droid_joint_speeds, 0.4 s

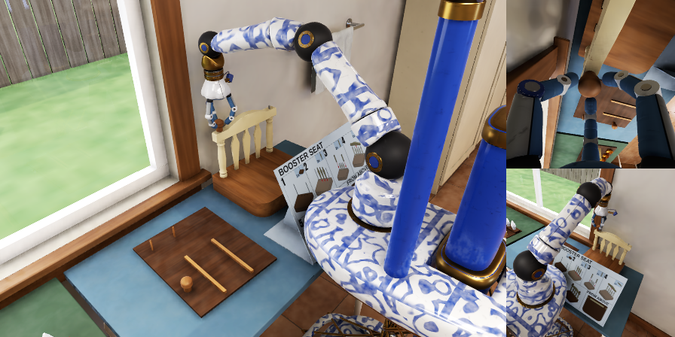R joints 15 48 32 62 -25 77 -152, 642 11 281, 0 -2 -100, -97 24 0, 37, tips 0 -26 146, 23 13 146, -23 13 147. Torso joints 576. Base. Camera -248 779 867, 58 -60 -55, -73 -68 -3

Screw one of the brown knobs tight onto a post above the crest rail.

[0.00, 0.00, -0.01, 0.00, 0.00, 0.00, 0.01, 0.80, 0.000, 0.013, 0.000, -0.009, -0.005, 0.000, 0.013, -0.008, 0.000, 0.000, 0.000, 0.000, 0.000]
